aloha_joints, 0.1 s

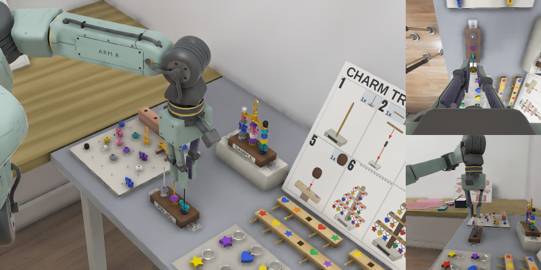R joints -47 107 80 121 -109 -89 -150, 606 -115 122, 0 0 -100, 96 -28 0, 15. Torso joints 613. Base. Camera -168 -657 935, 67 43 -61, 56 -83 2
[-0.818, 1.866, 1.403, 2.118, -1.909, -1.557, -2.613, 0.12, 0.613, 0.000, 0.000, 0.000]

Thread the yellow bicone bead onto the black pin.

[-0.818, 1.864, 1.406, 2.121, -1.906, -1.553, -2.624, 0.08, 0.613, 0.000, 0.000, 0.000]
